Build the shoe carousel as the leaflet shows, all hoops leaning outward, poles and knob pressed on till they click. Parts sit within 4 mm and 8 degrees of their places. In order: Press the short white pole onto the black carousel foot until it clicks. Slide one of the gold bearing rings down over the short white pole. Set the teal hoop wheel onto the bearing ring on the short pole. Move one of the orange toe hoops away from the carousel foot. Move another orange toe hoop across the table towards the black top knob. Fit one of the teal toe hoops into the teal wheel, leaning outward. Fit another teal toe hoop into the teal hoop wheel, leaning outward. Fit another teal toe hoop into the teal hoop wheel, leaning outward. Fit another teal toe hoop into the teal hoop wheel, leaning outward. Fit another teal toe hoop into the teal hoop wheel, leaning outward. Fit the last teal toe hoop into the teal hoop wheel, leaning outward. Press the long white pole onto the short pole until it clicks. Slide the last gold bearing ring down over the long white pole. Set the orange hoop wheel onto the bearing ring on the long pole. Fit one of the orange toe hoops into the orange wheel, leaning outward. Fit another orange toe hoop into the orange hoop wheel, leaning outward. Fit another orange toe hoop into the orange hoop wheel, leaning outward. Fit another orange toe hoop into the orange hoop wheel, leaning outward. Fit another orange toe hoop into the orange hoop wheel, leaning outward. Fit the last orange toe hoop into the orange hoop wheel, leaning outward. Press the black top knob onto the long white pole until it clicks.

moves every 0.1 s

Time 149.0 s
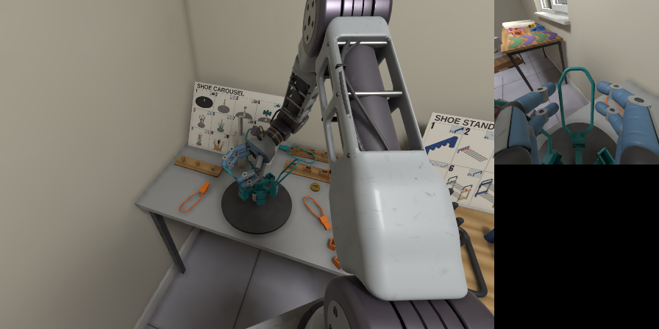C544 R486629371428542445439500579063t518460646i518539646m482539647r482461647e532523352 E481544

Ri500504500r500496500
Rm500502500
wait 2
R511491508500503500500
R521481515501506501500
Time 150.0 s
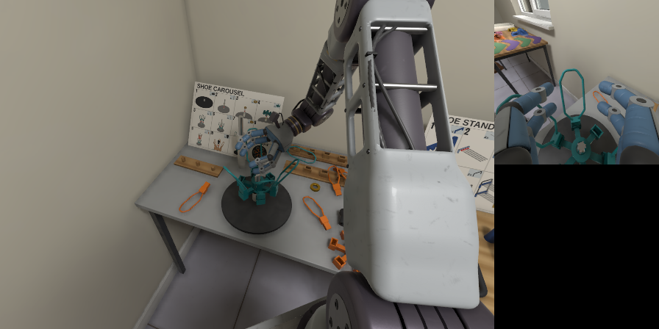C544 R498618379417541463458496591067t518458646i518542646m482542647r482458647e543516347 E481544

R526483515502521503500
R527483515502520502500
R529485515502521502500
R530486515502521502500
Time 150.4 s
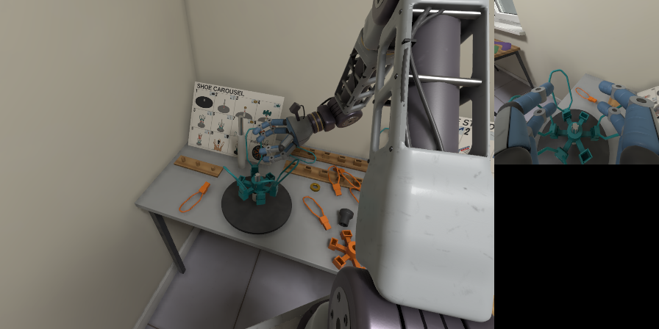C544 R508611386408538490486492599067t518458646i518542646m482542647r482458647e553509340 E481544

R531489515502521502500
R532490515502520502500
R533491515502520501500
R534492516501521501500
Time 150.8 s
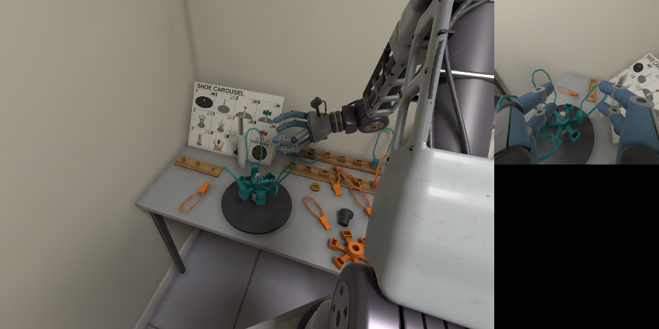C544 R522607393408536518515489598067t518458646i518542646m482542647r482458647e561504334 E481544

R535494516501521501500
R536496516501521501500
R537498516501521501500
R538500516501521500500
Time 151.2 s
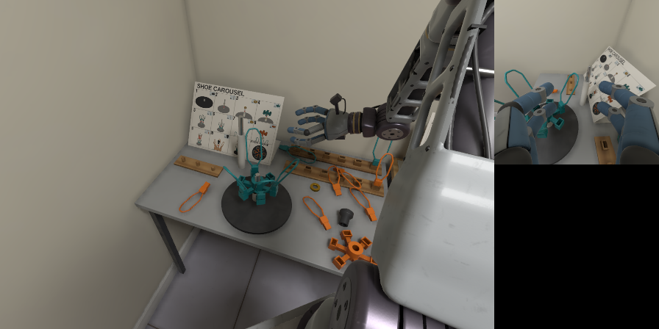C544 R537605400417534544543489589067t518458646i518542646m482542647r482458647e568502329 E481544

R540502516500521500500
R541503516500521500500
R542506516499521500500
R542507516499521500500
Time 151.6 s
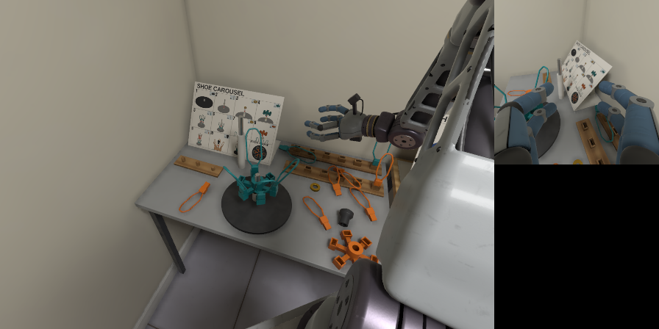C544 R552606406431534564565489576067t518458646i518542646m482542647r482458647e573501326 E481544

R544510516499521500500
R545512515499521500500
R546514515498521500500
R545516515498521500500
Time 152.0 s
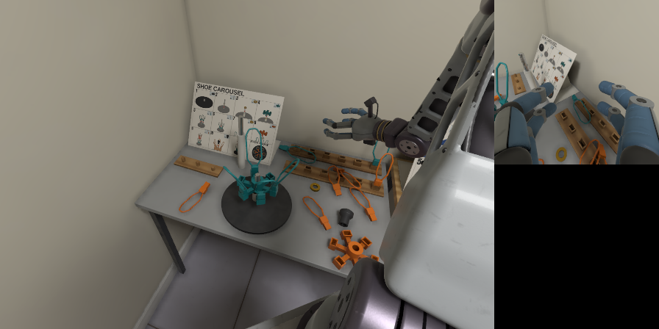C544 R573611414455535582586491551067t518458646i518542646m482542647r482458647e577504326 E481544

R546518515498522500500
R547520514497522500500
R547521514497521500500
R548524514497521501500
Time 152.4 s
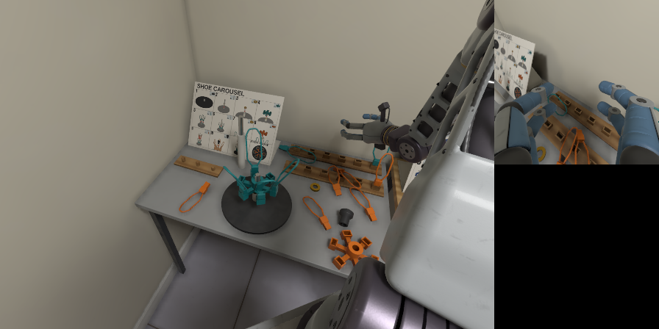C544 R593619419480538590597493524067t518458646i518542646m482542647r482458647e581509329 E481544

R548526513497521501500
R548527512497521501500
R547528512497521501500
R547529512497521502500
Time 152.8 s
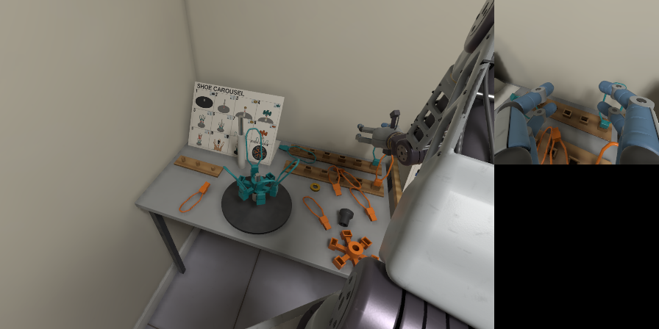C544 R613630424506542591600495496067t518458646i518542646m482542647r482458647e585518333 E481544

R546530512498521502500
R544529511498520503500
R536525510499517502500
R526519509499513502500
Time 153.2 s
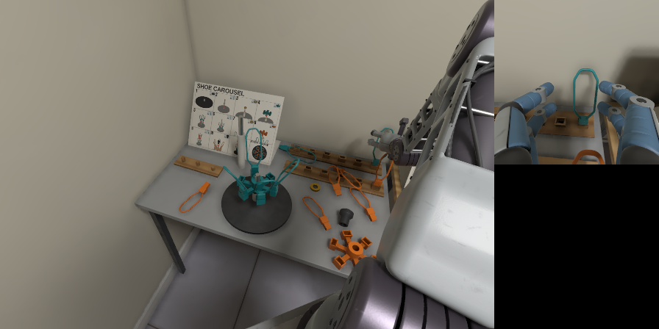C544 R632641428528545585595499470067t518458646i518542646m482542647r482458647e588529338 E481544

R513511506
R505504502
hold
hold
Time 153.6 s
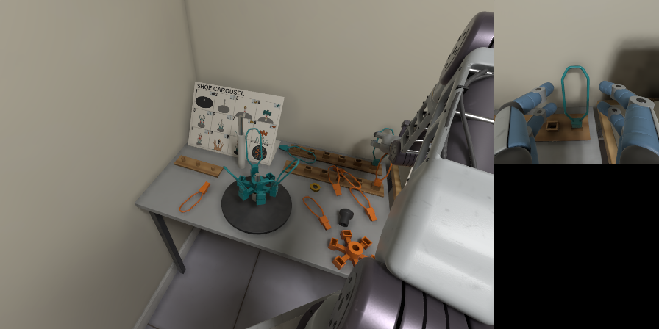C544 R635644430532545583593500464067t518458646i518542646m482542647r482458647e589532340 E481544

hold
hold
R503506511
R506513520501500500500
R507515523
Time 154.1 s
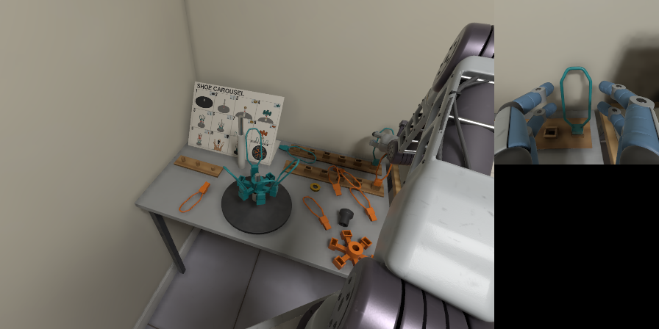C545 R637648435532545583593500464067t518458646i518542646m482542647r482458647e589536341 E481544

R506509517
R503504510
hold
hold
R501500500t500502500i500498500m500498500r500502500
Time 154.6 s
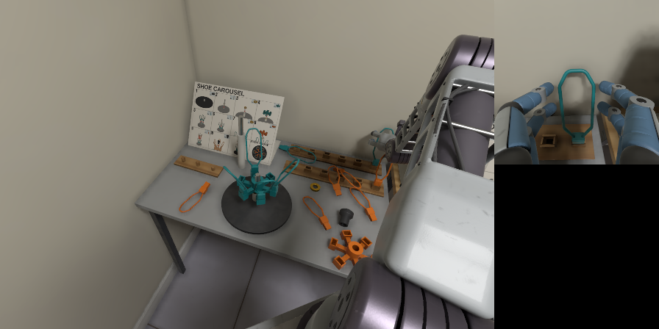C544 R638649438532545583593500464067t518458646i518542646m482542647r482458647e589541343 E481544

Rt500505500i500495500m500495500r500505500
hold
Rt500505500i500495500m500495500r500505500
Rt500505500i500495500m500495500r500505500
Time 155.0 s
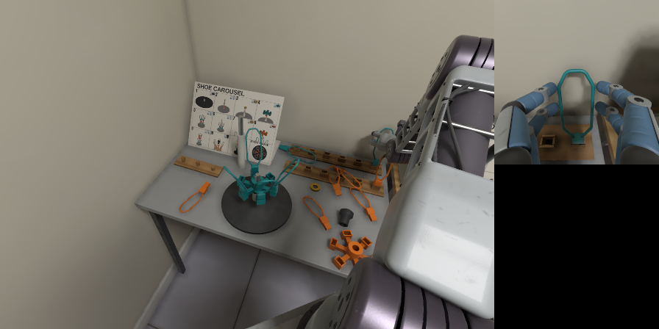C544 R638649438532545583593500464059t518463646i518538646m482538647r482462647e589541343 E481544

Rt500505500i500495500m500495500r500505500
Rt501500500i500499500m500499500r500501500
Rt500503499i500494499m500494499r500505499
hold
Ri500495500
Rt500503500m500495499
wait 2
R499486500
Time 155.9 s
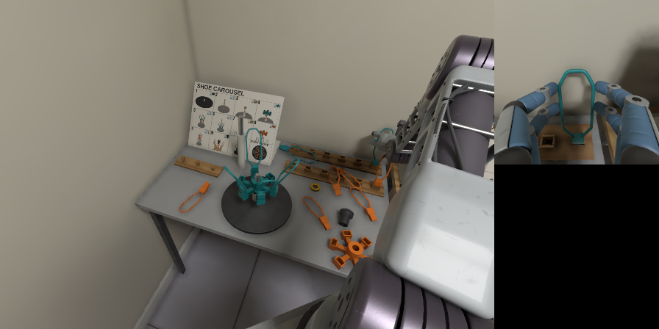C545 R638649438532545583593500464054t518465646i518535647m482535646r482465647e589541343 E481544

R495472500
R481466496499496499500
R465472492498492499500
R454474487497488499500
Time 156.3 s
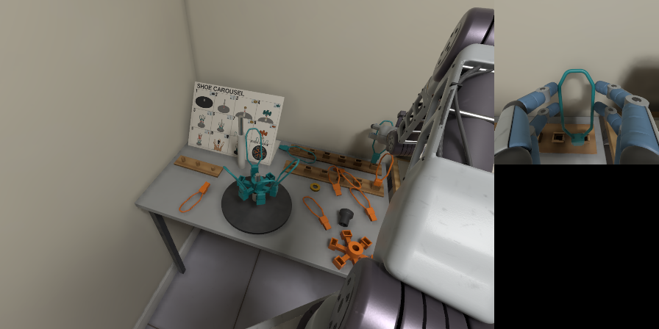C545 R633639437530545584594499467054t518465646i518535647m482535646r482465647e585530341 E481544

R449477486497487499500
R447478485498487499500
R446479485499487500500
R446479484499486500500
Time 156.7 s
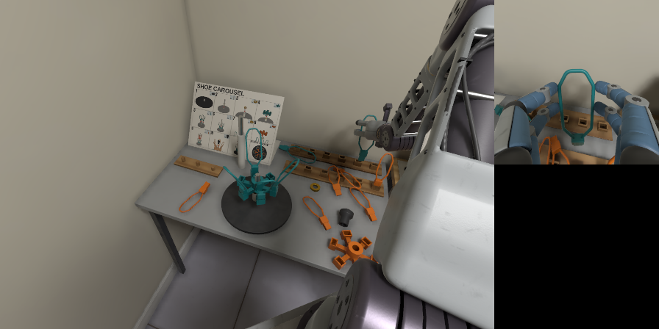C544 R609629431514548587599496486054t518465646i518535647m482535646r482465647e578516336 E481544

R446479484499486500500
R446479484499486500500
R446480484500485500500
R447480484500485500500
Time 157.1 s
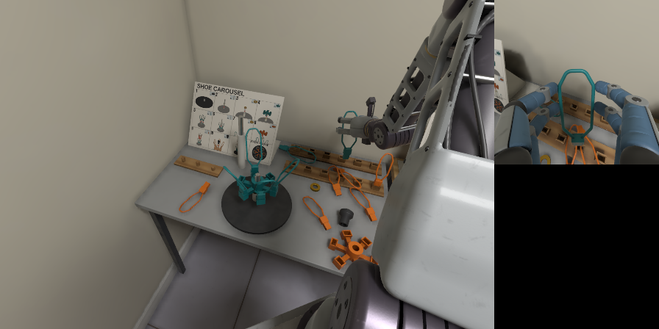C544 R587620424497548588600496505054t518465646i518535647m482535646r482465647e570505332 E481544

R447480483500485500500
R447480483501485500500
R447482483501485500500
R446482483501485500500
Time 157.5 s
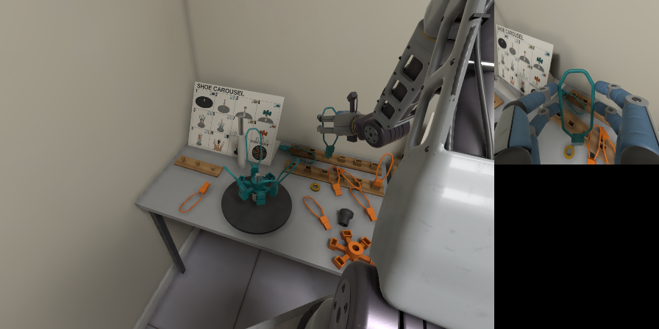C545 R565612418480548586597495525054t518465646i518535647m482535646r482465647e561497326 E481544

R446482482501484500500
R446483482502484500500
R447484482502483500500
R446486482502483500500
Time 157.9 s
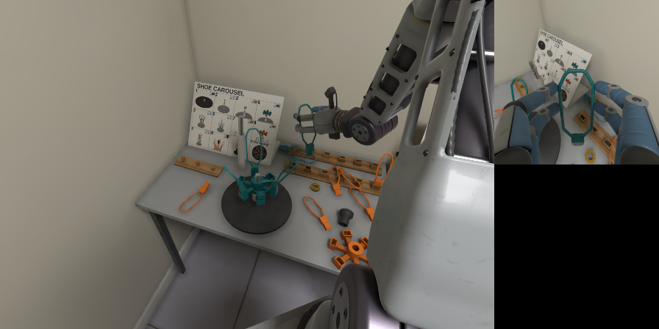C544 R545606411464546581590494543054t518465646i518535647m482535646r482465647e553490322 E481544

R446488482502483500500
R445490482501482500500
R445493481501482501500
R445497482501481501500
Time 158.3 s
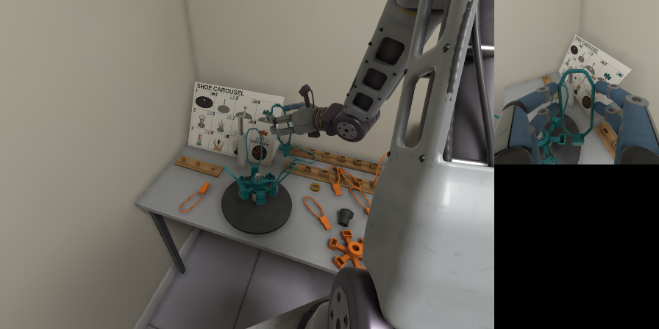C544 R519601403444544570575492566054t518465646i518535647m482535646r482465647e546487319 E481544

R445503483500481501500
R446510485499481501500
R448518486498481502500
R453528490498481502500
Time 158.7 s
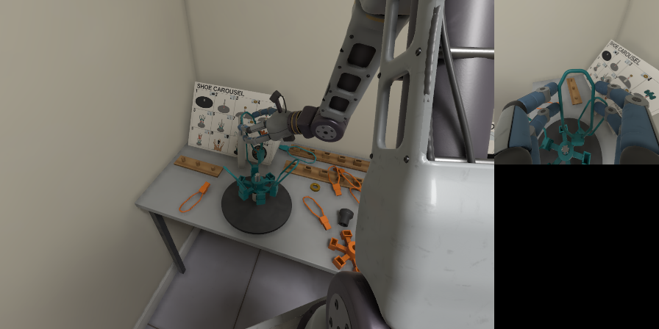C544 R496604396427544552555494583054t518465646i518535647m482535646r482465647e539490324 E481544

R460535493497483502500
R471535497497487501500
R483529499497492501500
R493516501498496501500
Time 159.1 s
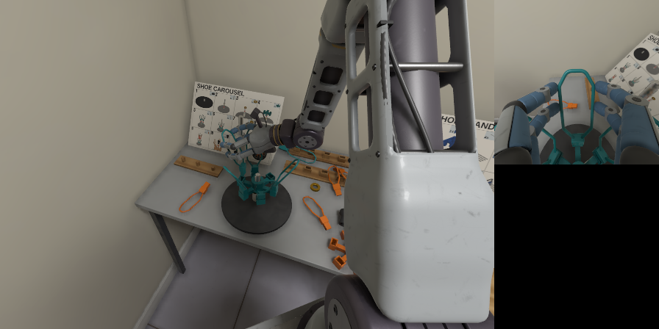C545 R483618393418544535539498592054t518465646i518535647m482535646r482465647e534501337 E481544

R498506501
hold
hold
hold
R500504501501500500500
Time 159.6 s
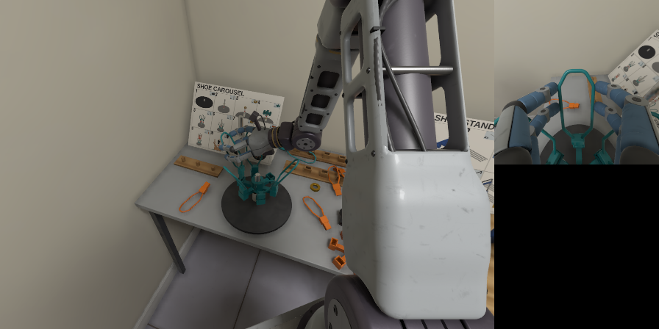C544 R483619394417544534538499593054t518465646i518535647m482535646r482465647e534503338 E481544

R500509502501501501500
R500511502501501502500
R501511500
R501514500
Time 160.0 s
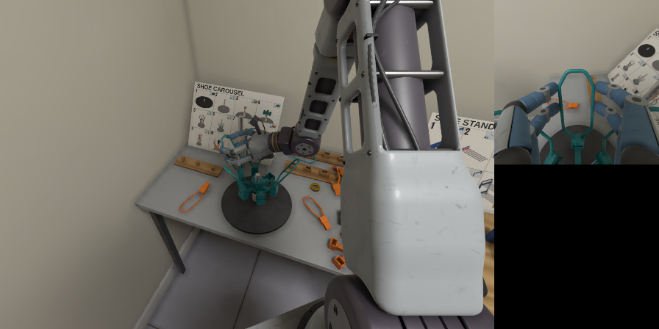C545 R483623394417542535538499592054t518465646i518535647m482535646r482465647e534507341 E481544

R500516500
R500512500
R500505500
hold
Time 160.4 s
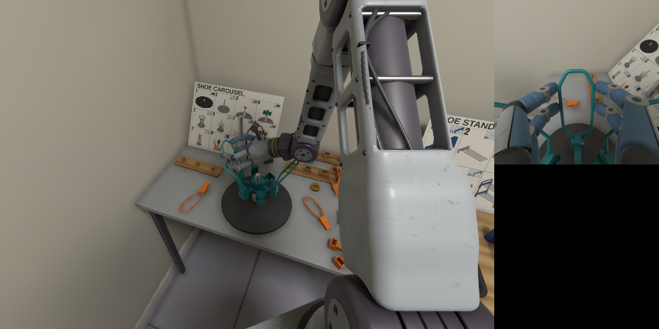C544 R483628394416542535538499592054t518465646i518535647m482535646r482465647e535511344 E481544

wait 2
Ri500496499m500497500r500504500
Rt500501500i500499500m500499500r500501500
Rt500499500i500501500m500501500r500499500
hold
Rt500499500i500501500m500501500r500499500
Rt500499500i500501500m500501500r500499500
Rt500497500i500503500m500503500r500497500
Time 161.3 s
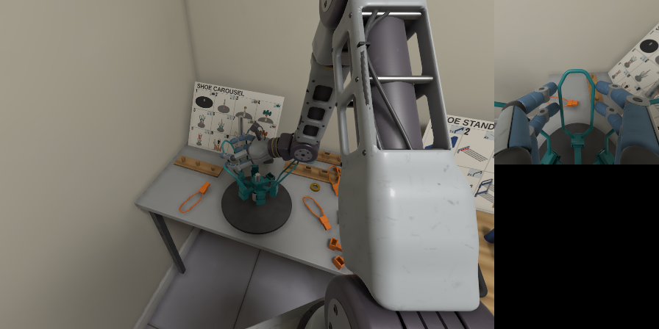C544 R483628394417542535538499592057t518463647i518537647m482537647r482463647e534511344 E481544

Rt500495500i500505500m500505500r500495500
hold
hold
hold
hold
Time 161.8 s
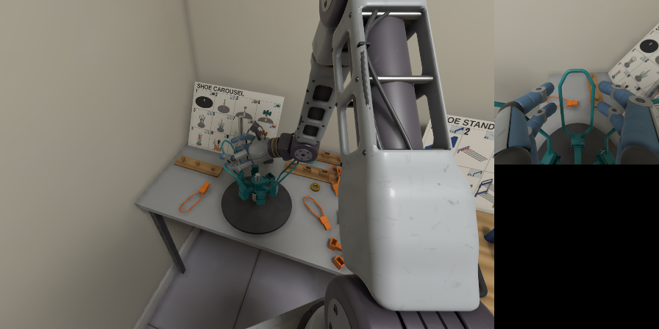C544 R483628394417542535538499592066t518459647i518541647m482541647r482459647e534511344 E481544

R511492496500502499500t500502500i500498500m500498500r500502500
R522485493499505498500t500505500i500495500m500495500r500505500
R526483495498511496500t500509500i500491500m500491500r500509500
R521488500497515495500t500510500i500489500m500489500r500511500
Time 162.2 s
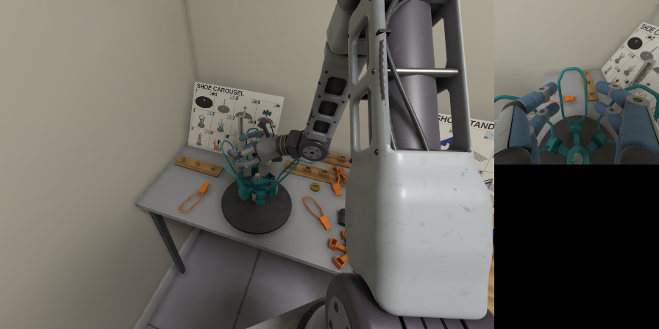C545 R491623393422546543548499588053t518466647i518535647m482535647r482465647e538504339 E481544

R519490503497518494500t500511500i500489500m500489500r500511500
R519491504497519494500t500506499i500492499m500492499r500508499
R519491505497519494500t500522493i500469489m500469489r500531489
R520491505496519494500t500502500i500498500m500499500r500502500
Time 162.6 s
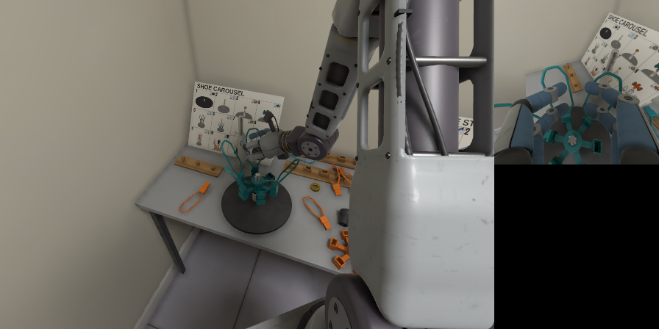C545 R499619395440554559569498573014t518483643i518513642m482513642r482487642e536496331 E481544

R521492506496519494500t500504500i500494499m500494499r500506499
R521492507496519495500t500492503i500512504m500512504r500488504
R522494509496520495500m500507502
R522495509496520496500r500493502
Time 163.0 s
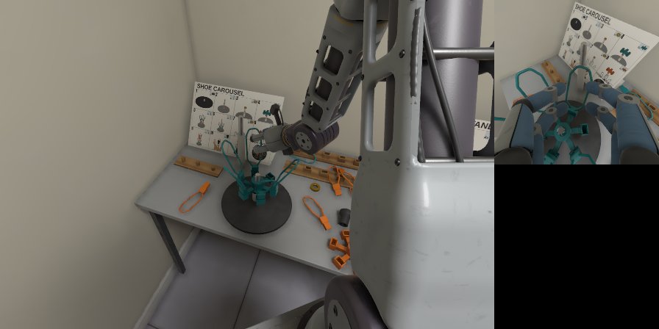C544 R509617398461561569586496551030t518477646i518523646m482523646r482477646e533490323 E481544

R522497510496519497500i500503501
R522499511495519498500
R522501513494520500500
R521503514494520501500
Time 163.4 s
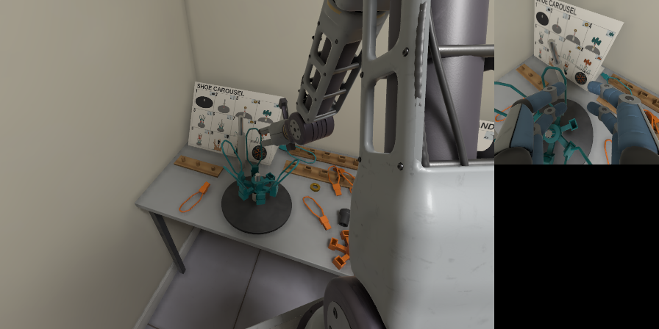C544 R518617403481567572596498527032t518476646i518525647m482524646r482476647e531487321 E481544

R520505515494519502500
R519506514494519502500
R518508514494519503500
R517510515493518505500
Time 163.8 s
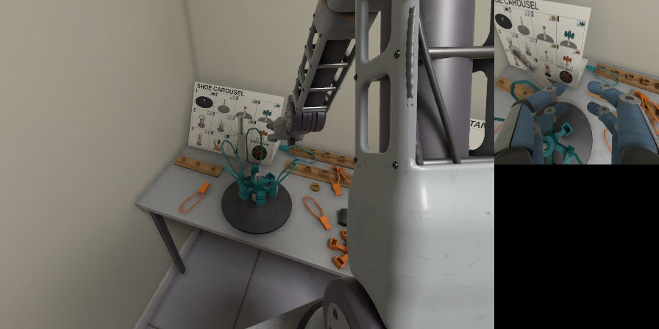C544 R526620409497572569600504500032t518476646i518525647m482524646r482476647e530489322 E481544

R517512516493518506500
R516512515494518507500
R514513515494517507500
R513513515494517508500
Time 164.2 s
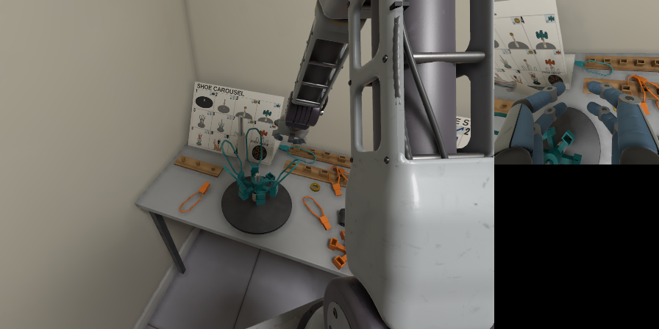C544 R533625415505579562596513476032t518476646i518525647m482524646r482476647e531493328 E481544

R512514515494517509500
R512514514495516510500
R511514514495516511500
R511514514496516512500
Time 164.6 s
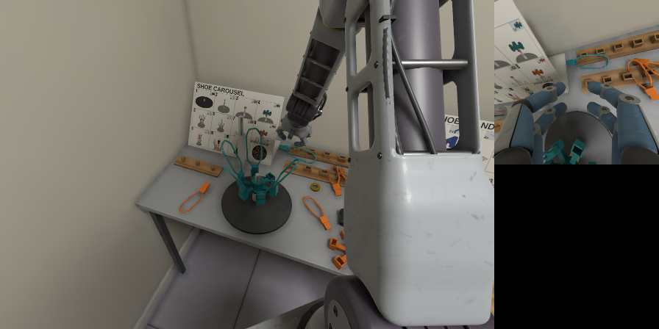C544 R538631420506584554585524453032t518476646i518525647m482524646r482476647e533498333 E481544

R510515514496515512500
R510515513496515512500
R509515513496514513500
R508515514497514513500
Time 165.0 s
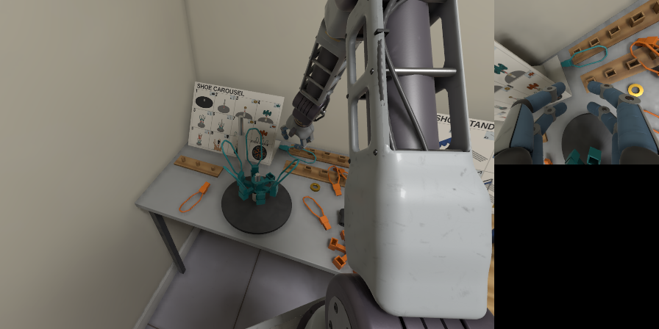C544 R541636425502587549570533437032t518476646i518525647m482524646r482476647e537504339 E481544

R508515514497514514500
R507515513498514514500
R507515513498514515500
R506515513499513515500
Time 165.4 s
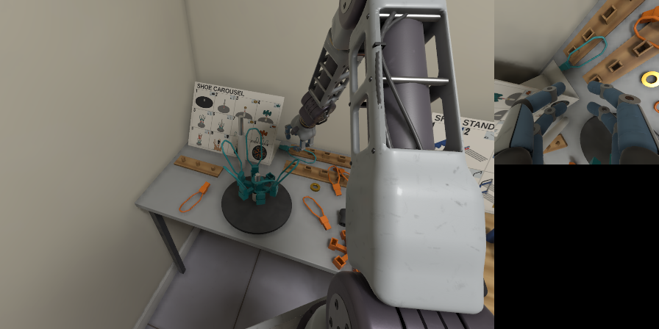C544 R544643430494589546549543424032t518476646i518525647m482524646r482476647e542511344 E481544

R506516513499513515500
R506516513500513515500
R505516514500512516500
R505516513500512516500
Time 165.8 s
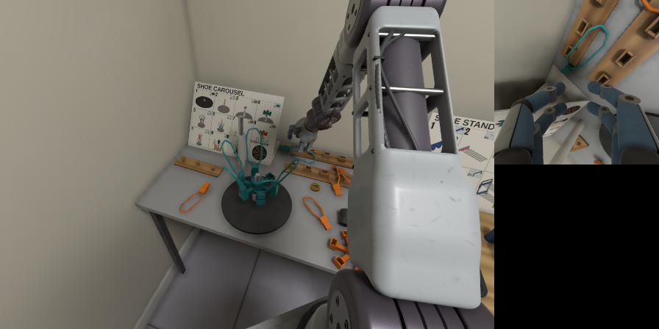C544 R546650436482586548521551416032t518476646i518525647m482524646r482476647e547519349 E481544

R505517513500512516500
R504517513501512515500
R503517513502512515500
R502517513502512516500
